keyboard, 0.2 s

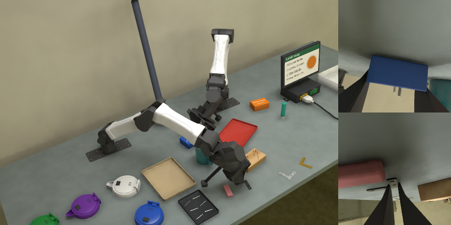R 197 1072 1009, 67 71 21, -30 0 95, 11. L 54 1064 1295, -60 65 -47, 62 1 -79, 62. Camera 1086, -4 58 81, 100 7 0

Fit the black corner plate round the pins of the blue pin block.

R> a8 r15 w11 i1 q1 j1 x10 L> r19 i1 e1 x10
